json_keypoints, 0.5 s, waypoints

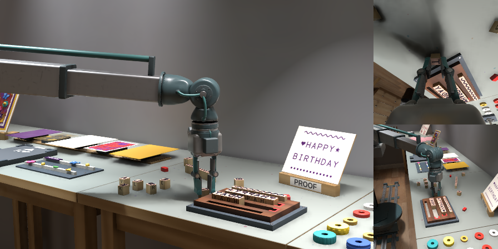R 494 -743 30, 0 0 -100, 84 -54 0, 21. Base. Camera -551 -1499 381, 78 61 -15, 61 -79 0
{"arm": {"points": [494.2, -743.1, 150.3, 476.5, -732.2, 30.3, 511.0, -754.2, 30.2]}, "base": [0.0, 0.0, 0.000]}

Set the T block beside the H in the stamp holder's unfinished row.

{"arm": {"points": [492.6, -746.9, 183.3, 479.1, -738.9, 63.3, 505.4, -755.3, 63.3]}}
